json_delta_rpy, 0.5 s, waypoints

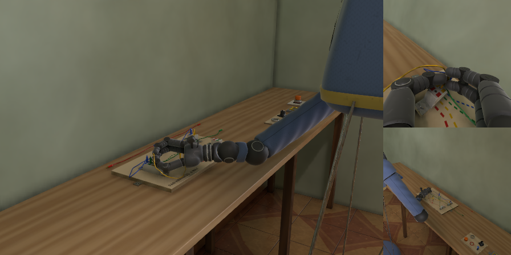R 757 7 77, 87 49 -8, 48 -78 39, 0, tips 0 -12 158, 15 6 159, -15 7 160. Base. Camera -66 1033 604, 52 -80 -31, -84 -54 0

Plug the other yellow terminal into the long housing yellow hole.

{"arm": {"position": {"x": 3.1, "y": 2.3, "z": -7.4}, "rotation": {"roll": -0.1, "pitch": 0.0, "yaw": 0.0}, "thumb": {"thumb_x": 0.0, "thumb_y": 2.5, "thumb_z": -1.1}, "index": {"index_x": 0.0, "index_y": -0.8, "index_z": -1.0}, "middle": {"middle_x": 0.0, "middle_y": -2.4, "middle_z": -1.3}}}
